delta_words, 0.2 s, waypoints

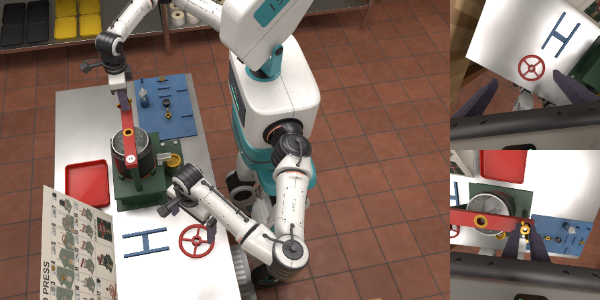R -315 1132 976, 0 100 0, -20 0 98, 20. L -78 1204 576, 0 100 0, -77 0 64, 128. Base. Camera 1409, 1 82 57, 100 -1 0

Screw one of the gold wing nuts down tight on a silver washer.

R left 2 near 1 cw 26 close 7 L left 1 tipaway 0 B500500500
